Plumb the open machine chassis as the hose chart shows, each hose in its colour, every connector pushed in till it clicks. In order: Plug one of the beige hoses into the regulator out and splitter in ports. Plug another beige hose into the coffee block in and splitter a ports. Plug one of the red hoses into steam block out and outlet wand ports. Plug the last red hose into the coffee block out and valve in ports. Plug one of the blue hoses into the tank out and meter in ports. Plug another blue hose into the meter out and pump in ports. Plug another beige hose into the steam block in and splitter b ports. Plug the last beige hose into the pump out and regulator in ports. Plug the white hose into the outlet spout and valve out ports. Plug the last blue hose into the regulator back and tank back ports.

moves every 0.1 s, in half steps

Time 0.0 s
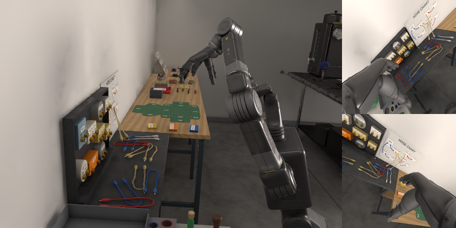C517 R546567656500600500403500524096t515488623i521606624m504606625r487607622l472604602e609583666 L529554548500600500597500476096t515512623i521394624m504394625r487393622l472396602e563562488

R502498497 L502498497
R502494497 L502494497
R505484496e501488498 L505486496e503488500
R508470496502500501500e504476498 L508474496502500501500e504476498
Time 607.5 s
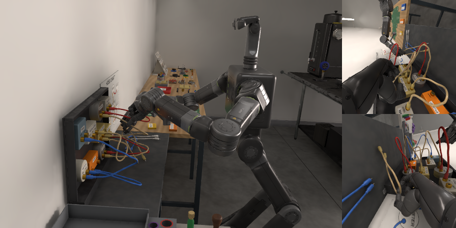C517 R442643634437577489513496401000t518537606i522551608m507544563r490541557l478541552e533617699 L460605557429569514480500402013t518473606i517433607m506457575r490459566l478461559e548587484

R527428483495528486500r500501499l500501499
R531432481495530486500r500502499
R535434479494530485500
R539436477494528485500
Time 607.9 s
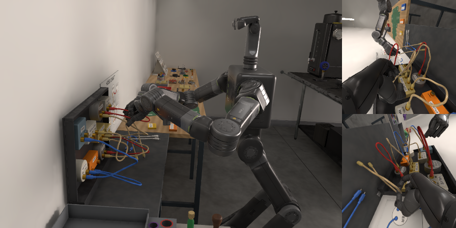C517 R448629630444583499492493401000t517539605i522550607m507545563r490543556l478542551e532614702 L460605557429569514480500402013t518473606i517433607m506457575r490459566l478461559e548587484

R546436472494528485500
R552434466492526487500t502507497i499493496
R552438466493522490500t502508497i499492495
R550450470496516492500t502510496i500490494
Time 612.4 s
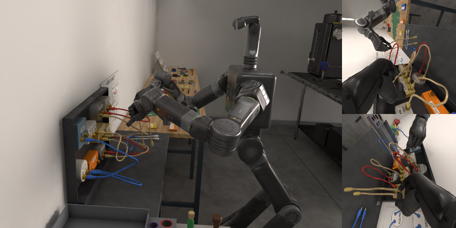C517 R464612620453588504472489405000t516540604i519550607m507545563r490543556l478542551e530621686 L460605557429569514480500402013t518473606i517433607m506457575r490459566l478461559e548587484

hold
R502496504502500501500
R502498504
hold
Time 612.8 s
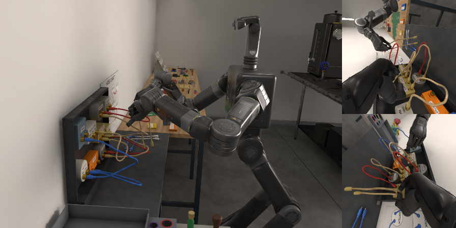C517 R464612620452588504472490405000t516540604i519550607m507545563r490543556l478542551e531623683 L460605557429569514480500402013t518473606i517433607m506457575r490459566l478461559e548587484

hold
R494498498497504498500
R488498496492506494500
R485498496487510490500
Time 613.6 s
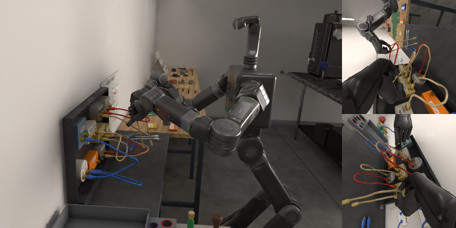C517 R460613618464593493456477413000t516540604i519550607m507545563r490543556l478542551e530622682 L460606557429569514480500402013t518473606i517433607m506457575r490459566l478461559e548587484

R493500500475516487500
R493498500479514492500
R494500501482510494500
R497500500486508495500
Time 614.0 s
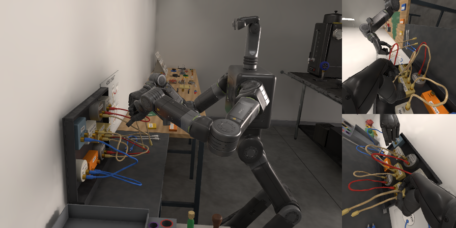C517 R459613617469594483447468421000t516540604i519550607m507545563r490543556l478542551e532625680 L460605557429569515480500402013t518473606i517433607m506457575r490459566l478461559e548587484

R499500502486508495500
R499498502486508495500
R497498500485508496500
R497498500485508496500
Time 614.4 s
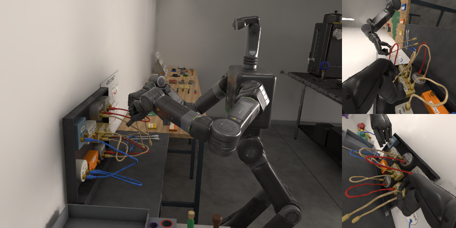C517 R458613617471592475441462428000t516540604i519550607m507545563r490543556l478542551e534627679 L460605557429569514480500402013t518473606i517433607m506457575r490459566l478461559e548587484

R497502500485506496500
R497500500487506498500
R496500502487508498500
R499500502485508496500
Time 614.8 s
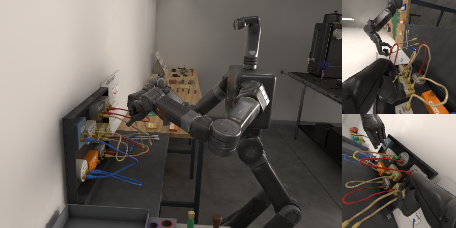C517 R457614616472590468437457435000t516540604i519550607m507545563r490543556l478542551e536630677 L460605557429569514480500402013t518473606i517433607m506457575r490459566l478461559e548587484

R499502502484506498500
R499502502484506498500
R497504500486506499500
R497502500486506499500
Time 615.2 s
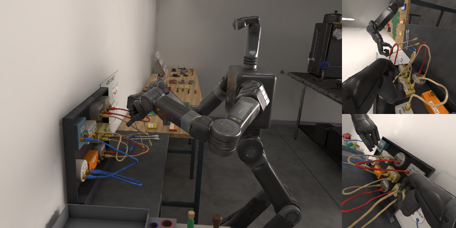C517 R456615616471587459434451443000t516540604i519550607m507545563r490543556l478542551e539633676 L460605557429569514480500402013t518473606i517433607m506457575r490459566l478461559e548587484

R499504502486506499500
R502504501483506500500
R504506501483506500500
R504508501484506501500
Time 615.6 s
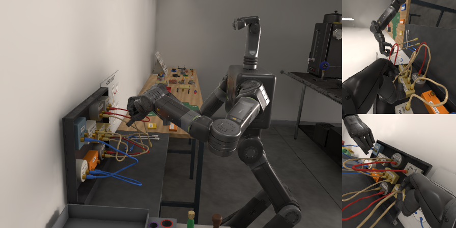C517 R456616615470582451431446452000t516540604i519550608m507545563r490543556l478542551e543636674 L460605557429569514480500402013t518473606i517433607m506457575r490459566l478461559e548587484

R509510504486506502500
R536514512
R566522522
R585528526e577534530
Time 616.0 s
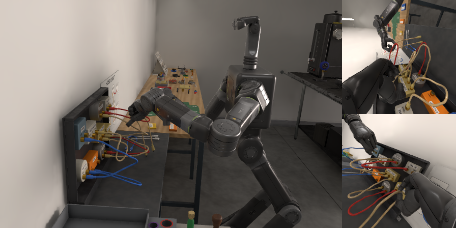C517 R464620618468579448431443456000t516540604i519550608m507545563r490543556l478542551e552642674 L460606557429569515480500402013t518473606i517433607m506457575r490459566l478461559e548587484

R589532528t503506498
R585538526t503508497i502491494
R581546525498500499500t503509496i502490493
R575552523t503510495i502489492
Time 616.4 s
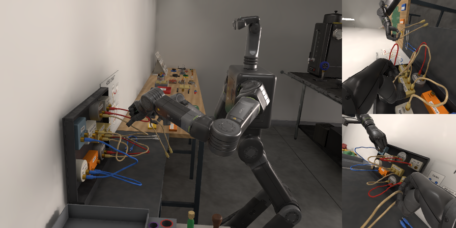C517 R482629623468579447431443457000t516540604i520550607m507545563r490543556l478542551e571648680 L460605557429569515480500402013t518473606i517433607m506457575r490459566l478461559e548587484

R573558522t503509496i502490493e599514511
R566564522501498498500t503505498i501494496e596506511
R560572520t503505499e591498515
R551578518502500497500e584492518
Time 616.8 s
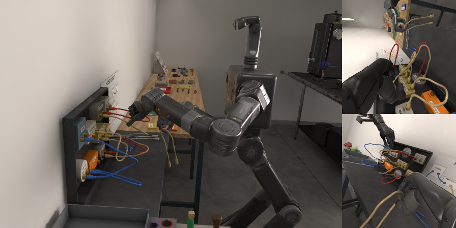C517 R495643627469579448430443456000t516540604i520549607m507545563r490543556l478542551e592649683 L461605557429569515480500402013t518473606i517433607m506457575r490459566l478461559e548587484

R544582515e572490516
R536584512501500496500
R530586510
R521582508
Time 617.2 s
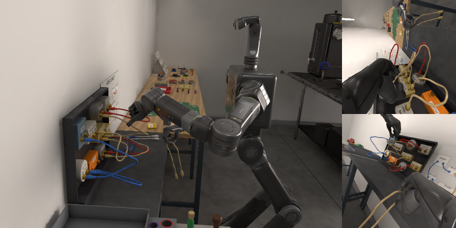C517 R502660629470580448429445456000t516540604i520549607m507545563r490543556l478542551e605647685 L461605557429569515480500402013t518473606i517433607m506457575r490459566l478461559e548587484

R512570507
R505556504501500498500
R502540501
R500522500e498498509
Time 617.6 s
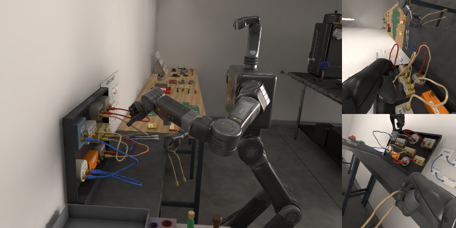C517 R504671629471581449429446455000t516540604i520549607m507545563r490543556l478542551e608646686 L461605557429569514480500402013t518473606i517433607m506457575r490459566l478461559e548587484

Re498498509
hold
hold
hold
